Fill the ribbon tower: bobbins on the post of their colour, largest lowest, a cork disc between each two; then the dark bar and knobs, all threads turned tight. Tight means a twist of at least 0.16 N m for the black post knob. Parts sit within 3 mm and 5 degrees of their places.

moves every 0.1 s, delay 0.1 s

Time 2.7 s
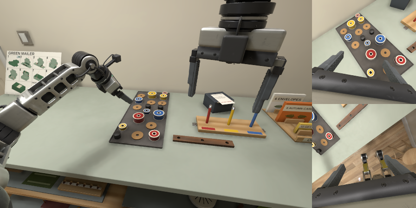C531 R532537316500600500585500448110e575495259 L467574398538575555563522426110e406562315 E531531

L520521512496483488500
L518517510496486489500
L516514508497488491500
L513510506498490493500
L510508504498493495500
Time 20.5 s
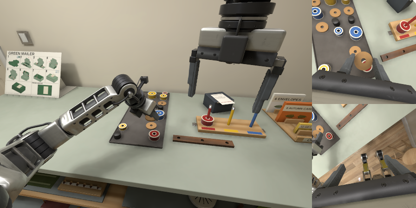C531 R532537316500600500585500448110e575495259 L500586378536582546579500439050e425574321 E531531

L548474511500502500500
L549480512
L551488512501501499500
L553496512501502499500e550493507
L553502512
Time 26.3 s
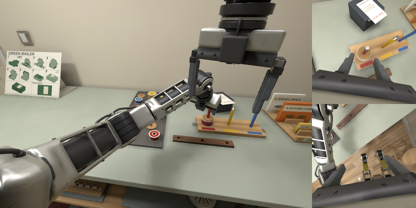C531 R532537316500600500585500448110e575495259 L554586384539581544574500433055e472566328 E531531

L458496486502501498500
L454511488502502498500
L453519490502502498500
L453519490502502497500
L453518490502503497500
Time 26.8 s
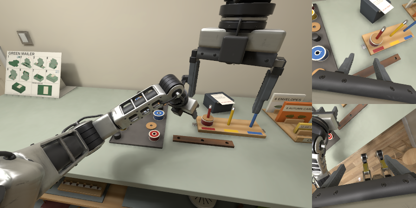C531 R532537316500600500585500448110e575495259 L530590378544577546572500431055e444575326 E531531

L453518490503503498500
L453519490503502498500
L454518491502502497500
L458516492502502497500
L465513492502502498500
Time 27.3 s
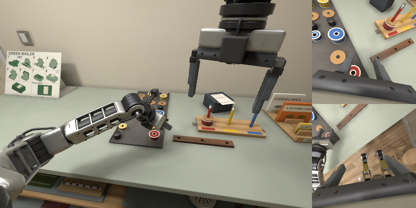C531 R532537316500600500585500448110e575495259 L505600373550572548569500428055e414573314 E531531

L480508495
L493503499
hold
hold
L500511500
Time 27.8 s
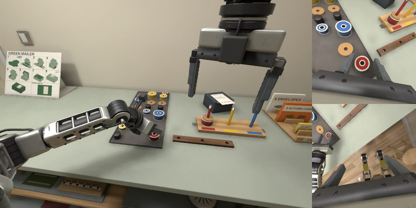C531 R532537316500600500585500448110e575495259 L499602371551571548569500427055e408570311 E531531

L500520500
L499520500
L499514500
L500508500
hold
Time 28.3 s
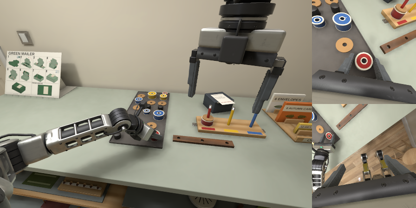C531 R532537316500600500585500448110e575495259 L499610371551571548569500427055e408573310 E531531

hold
L500499500500500500487
hold
L500500500
hold
L500500500500500500493
L500500500500500500504
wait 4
L502484500
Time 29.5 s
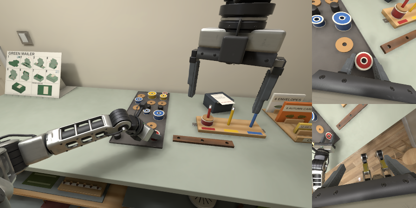C531 R532537316500600500585500448110e575495259 L499610371551571548569500427047e408573310 E531531

L506469502
L521468507
L537474512500501500500
L547479516500502500500
L550482517500502500500
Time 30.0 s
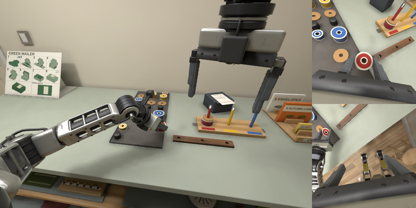C531 R532537316500600500585500448110e575495259 L511596375551571548568500427047e423575319 E531531

L551483516501502500500
L551483516501502500500
L551483517500502500500
L551483517500502499500
L550484517501502499500
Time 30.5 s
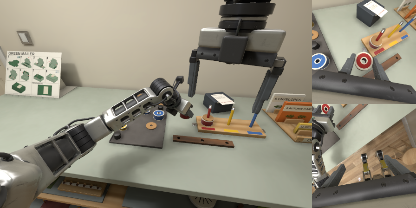C531 R532537316500600500585500448110e575495259 L539587384553572545565500424047e453572328 E531531

L549484516501502500500
L546485515
L539487513500501499500
L523493509
hold
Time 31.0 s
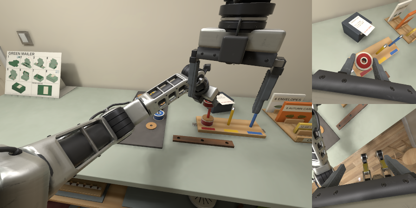C531 R532537316500600500585500448110e575495259 L563579392555571543562500422047e476560329 E531531

hold
L499501500500500500500
L500501500
L500505501
L499510501
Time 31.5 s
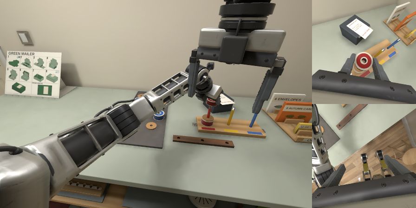C531 R532537316500600500585500448110e575495259 L564579392555571544562500422047e476560329 E531531

L499512500
L499510501
L500510501
L500510500
hold
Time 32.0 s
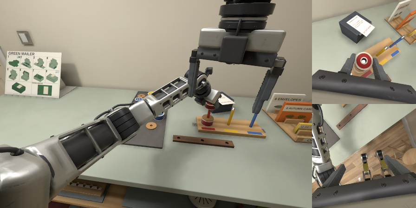C531 R532537316500600500585500448110e575495259 L563585393555571544562500422047e476563328 E531531

L500505499
hold
hold
L500501499
L500499499
L501496500
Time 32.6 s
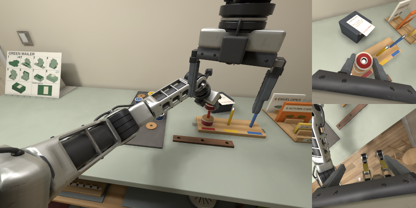C531 R532537316500600500585500448110e575495259 L563585392555571544562500422047e475563328 E531531

hold
L500501500
L500503500
L500504500
L500503500
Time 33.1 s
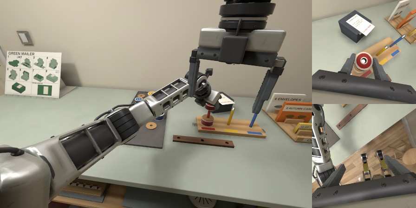C531 R532537316500600500585500448110e575495259 L564585392555571544562500422047e476563328 E531531

L500502500
L500501500
hold
hold
L500510500
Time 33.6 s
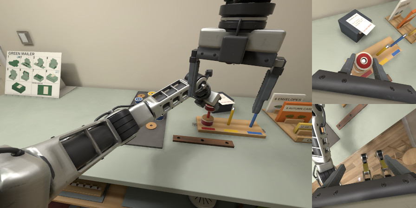C531 R532537316500600500585500448110e575495259 L564586392555571544562500422047e476563328 E531531

L500520500
L500525500
L500524500
L500518500
L500511500
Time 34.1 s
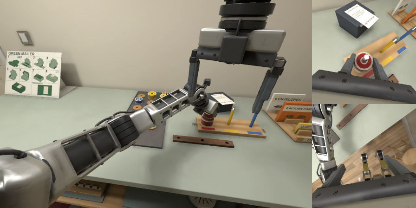C531 R532537316500600500585500448110e575495259 L564598392555571544562500422047e475568326 E531531

hold
L499501500500500500511
hold
hold
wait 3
L493487494
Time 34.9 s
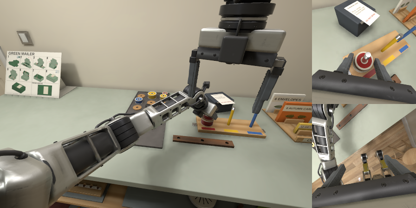C531 R532537316500600500585500448110e575495259 L563599392555571544562500422058e475568326 E531531

L486474489
L480466487
L476464487499500501500e478499506
L470464490499499502500
L463465495498499503500
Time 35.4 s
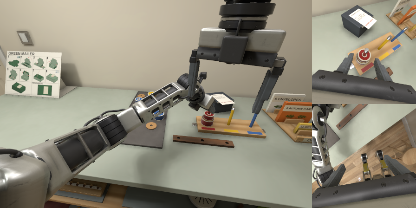C531 R532537316500600500585500448110e575495259 L554583386555572544562500422058e463567329 E531531

L457467501497499503500
L453471504496498504504
L450474506496497504500
L449475505496497504500
L448477503496498505500
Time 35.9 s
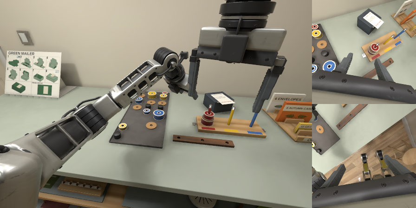C531 R532537316500600500585500448110e575495259 L529567388548577542566500425062e448560333 E531531

L447479502496497505500
L446482501495496505500
L446485499495496505500
L445488498495496505500
L444491496495495505496
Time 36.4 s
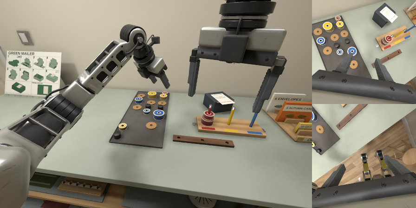C531 R532537316500600500585500448110e575495259 L499556388538584538570500429062e431553332 E531531

L444495493494494505500
L444499491494494505500e464489486
L444504488494494505500
L445509486494493505500
L448516484494493505500
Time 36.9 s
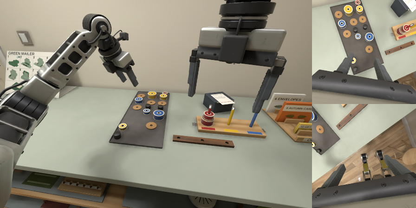C531 R532537316500600500585500448110e575495259 L468556383526591532578500437058e411549323 E531531

L452523482494493504500
L457531479495493504500
L464537478495493503500
L473542477496493503500
L478545477496493502500e483454468
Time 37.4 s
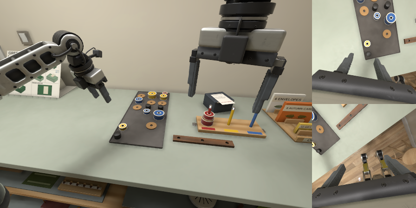C531 R532537316500600500585500448110e575495259 L445572373516595526586500448058e390531302 E531531

L483548477497494501500
L488549478498494501500
L493548479498495501500
L496543482499496501500
L499526489499498500500
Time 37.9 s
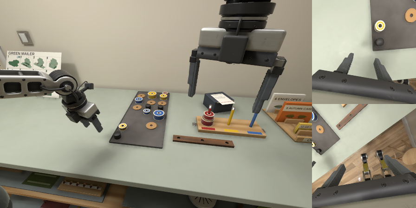C531 R532537316500600500585500448110e575495259 L438598361510597523591500458058e388522296 E531531

L500509496
hold
hold
B501500500
B510500498
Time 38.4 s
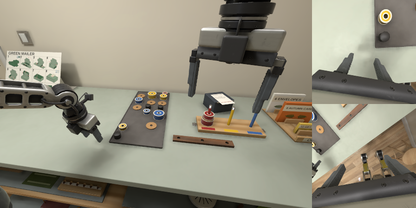C531 R532537316500600500585500448110e575495259 L438603359510597522591500459058e388522296 E531531

B525500494
B539500490
B547499488
B545499488
B535500491
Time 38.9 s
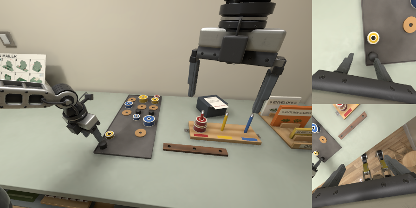C531 R532537316500600500585500448110e575495259 L438603359510597522591500459058e388522296 E531531

B519500495
B505500493
B498500481
L501499500 B497500463
B499500448
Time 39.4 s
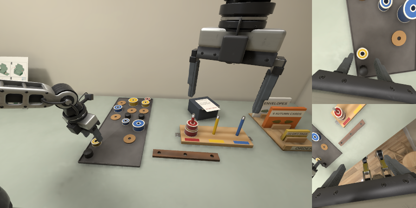C530 R532537316500600500585500448110e575495259 L438603359511597522591500459058e389522297 E531531

R502500500 B500500441
L501500500 B501500442
B501500449
L500500500 B500500463
L499500500 B500500482
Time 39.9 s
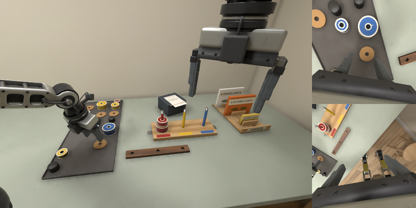C531 R532537315500600500585500448110e575495259 L438603359510597522591500459058e388522297 E531531

R499500500
L498500500
R499501501
hold
R500500500
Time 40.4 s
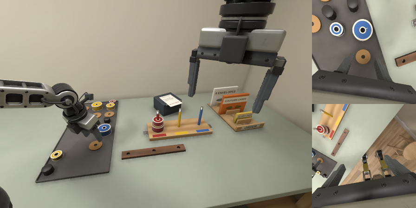C531 R532537316500600500585500448110e575495259 L438602359510597522591500459058e388522296 E531531

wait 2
R500500500 E504501
E522504
E547509
E564513
E560512
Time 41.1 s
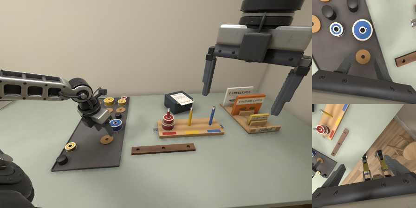C532 R545536310500600500576500435110e578494247 L458602367514597521584500445058e400521313 E540532

hold
hold
hold
hold
hold
hold
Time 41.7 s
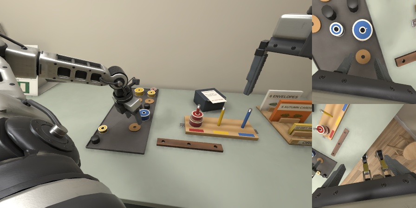C534 R555536303500600500567500426110e580494237 L477601371516597519576500435058e411521325 E548534

hold
hold
L499501499
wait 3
L500512501
L500524501
L501525500
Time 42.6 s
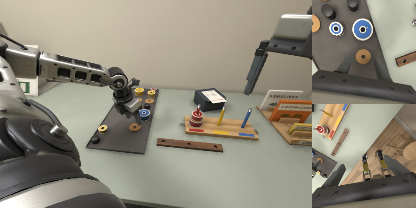C534 R555536303500600500567500426110e580494237 L476605371516597518576500435058e412523327 E548534

L500518500
L500509500
hold
hold
L500500500500500500489
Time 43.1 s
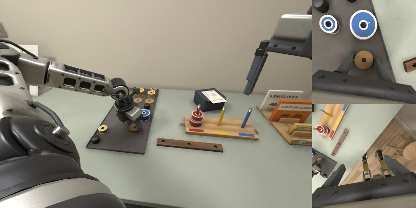C534 R555536303500600500567500426110e580494237 L477612371516597519576500435058e413525328 E548534

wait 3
L500500500500500500495
hold
hold
L501486500
L504473500
L516469501500502500500
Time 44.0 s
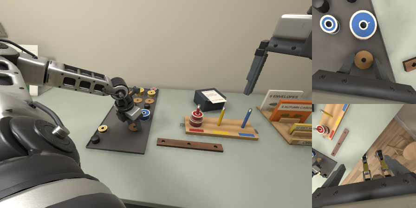C534 R555536303500600500567500426110e580494237 L477608371516597519576500435051e412523327 E548534

L531472500500505500500
L541476500500506500500
L545479500500506500500
L547481499500506500500
L547481498500507500500
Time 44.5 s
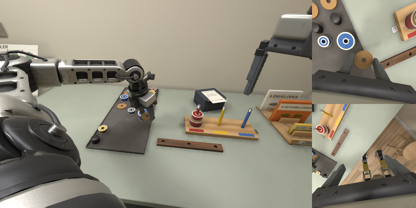C534 R555536303500600500567500426110e580494237 L496594371518597517569500428051e422543336 E548534

L546481496500507500500
L546482494500506500500
L547483494500506500500
L547484494500506500500
L543486494500505500500
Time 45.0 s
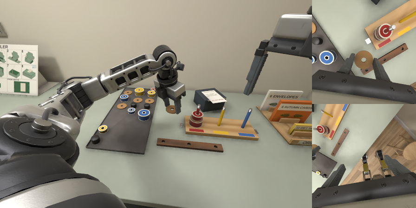C534 R555536303500600500567500426110e580494237 L522583368520597514560499420051e449557344 E548534

L536488495501504500500
L521493497
hold
L500500500
hold
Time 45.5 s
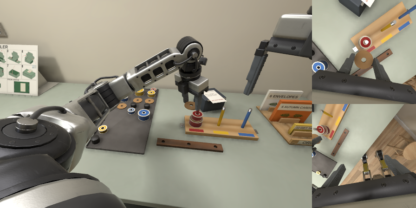C534 R555536303500600500567500426110e580494237 L534579367520597514556500417051e460557345 E548534

L502500501
L511502508
L520504515
L523504517
L520503514
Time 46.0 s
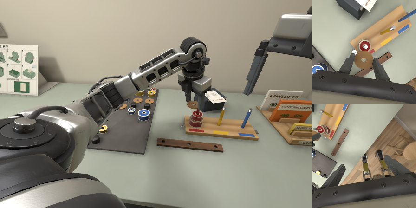C534 R555536303500600500567500426110e580494237 L540580371520597514556500417051e467557346 E548534

L512502508
hold
hold
hold
L500504501
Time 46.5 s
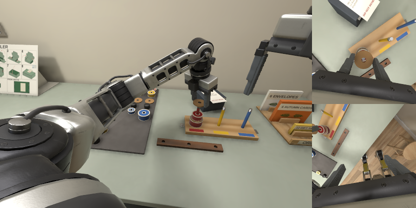C534 R555536303500600500567500426110e580494237 L545581374521597514556500417051e470557346 E548534

L499508501
L499510500
L500509500
L500510500
L500510500
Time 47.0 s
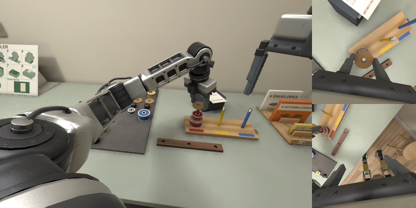C534 R555536303500600500567500426110e580494237 L544585374521597514556500417051e469558345 E548534

hold
hold
hold
L500510500
L500519500
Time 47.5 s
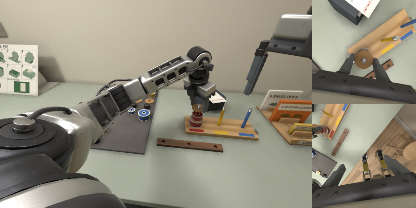C534 R555536303500600500567500426110e580494237 L545588374521597514556500417051e469560345 E548534

L500519500
L500511501
L499505500
L500502500500500500511
hold
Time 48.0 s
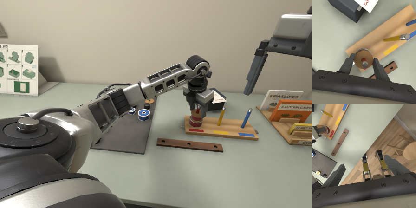C534 R555536303500600500567500426110e580494237 L544594374521597514556500417051e468562344 E548534

L500500500
hold
hold
hold
L497485498
L492470496
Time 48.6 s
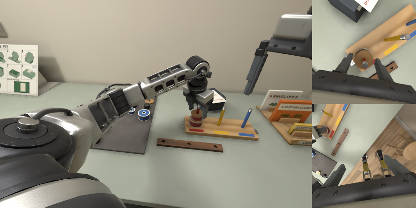C534 R555536303500600500567500426110e580494237 L544592374521597514556500417062e467561344 E548534

L481464497501498498500
L470468500502495496506
L457481506504493495500
L450495510505492493497
L447504512506491493500
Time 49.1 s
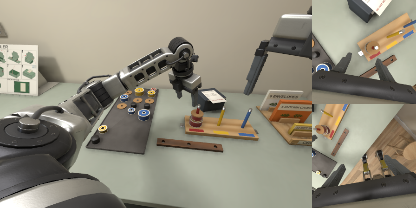C534 R555536303500600500567500426110e580494237 L525579375527594522564500423064e447556344 E548534

L448509513506491493500
L451517515506491494500
L454523517506492494500
L457528518506492494500
L459531518507492495500
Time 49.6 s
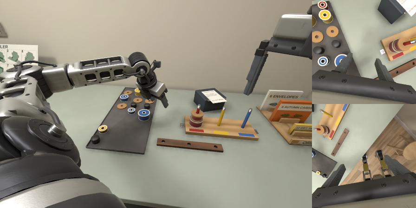C534 R555536303500600500567500426110e580494237 L499590384533587538576500435064e417534332 E548534

L463531517506493495500
L468527515505494495500
L481516510
hold
L500500500501500500500
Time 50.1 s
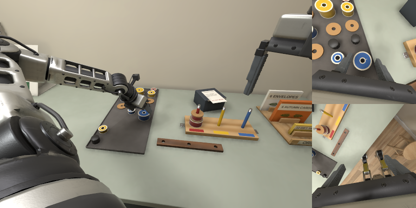C534 R555536303500600500567500426110e580494237 L486601390534582546581499441064e414524328 E548534

hold
hold
L500510501
L501520501
L501520501
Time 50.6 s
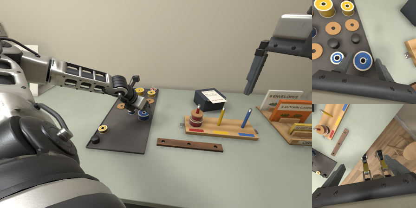C534 R555536303500600500567500426110e580494237 L486605390534581547581500441064e414526329 E548534

L500514500
hold
L500502500
hold
L500500500500500500488
hold
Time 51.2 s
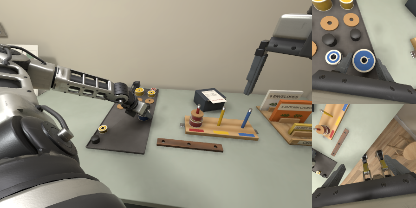C534 R555536303500600500567500426110e580494237 L486609390534581547581499441064e415529330 E548534

hold
hold
L500500500500500500493
L500500500500500500504
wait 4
L501484500
L506470498
L520470489
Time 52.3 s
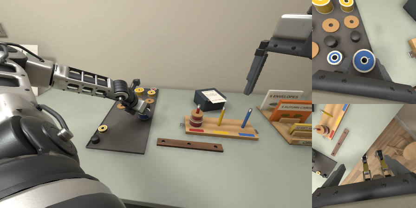C534 R555536303500600500567500426110e580494237 L487602390534581547581499441057e414525329 E548534

L535479481500501500500
L545485477500502500500
L548488476500503500500
L548488475500503500500
L547487476500503500500e531549515
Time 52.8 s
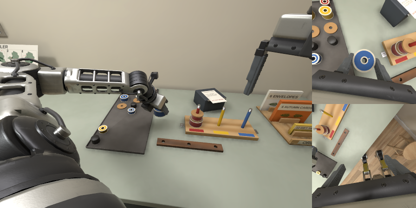C534 R555536303500600500567500426110e580494237 L510593378536581545579500438057e421544335 E548534

L548486476500503500500e540544515
L548485477500504500500e546536514
L547483478500505500500e550526513
L547480480500505500500
L549481484500505500500
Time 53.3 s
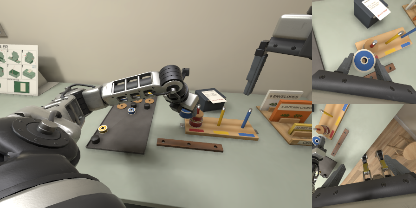C534 R555536303500600500567500426110e580494237 L536584365539581543574500432057e446562342 E548534

L552485487500505500500
L553489491500505500500
L554491493500505499500
L554493495500505499500
L554495496501504500500
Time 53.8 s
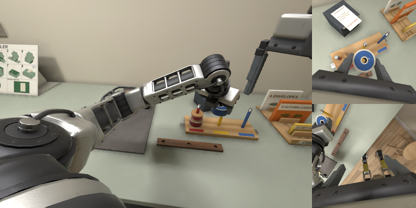C534 R555536303500600500567500426110e580494237 L565578360543582538567500426057e476563342 E548534

L552496497501504500500
L545497498500504499500
L526499499
L509500501
hold
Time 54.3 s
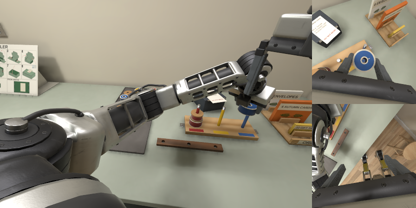C534 R555536303500600500567500426110e580494237 L584576359545582537563500423057e493560339 E548534

hold
hold
hold
L506501505
L513503511
L518503515
